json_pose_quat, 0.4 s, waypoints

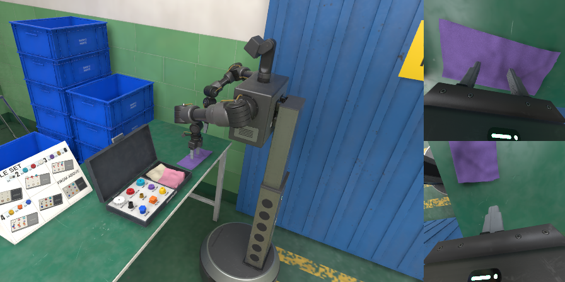R 468 -267 908, -1 20 -98, 100 8 1, 0. L 434 -62 833, 0 1 -100, -4 -100 -1, 59. Base. Camera -281 1333 1845, 34 -80 -50, -90 -44 8
{"right": {"position": [0.468, -0.267, 0.908], "rotation": [0.069, -0.674, -0.732, -0.071], "gripper": 0.000}, "left": {"position": [0.434, -0.062, 0.833], "rotation": [0.003, -1.000, 0.019, 0.002], "gripper": 0.059}, "base": [0.000, 0.000, 0.000]}

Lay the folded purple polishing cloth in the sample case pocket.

{"right": {"position": [0.468, -0.264, 0.917], "rotation": [0.036, -0.677, -0.734, -0.041]}, "left": {"position": [0.435, -0.071, 0.821], "rotation": [-0.001, -1.000, 0.028, 0.002]}}
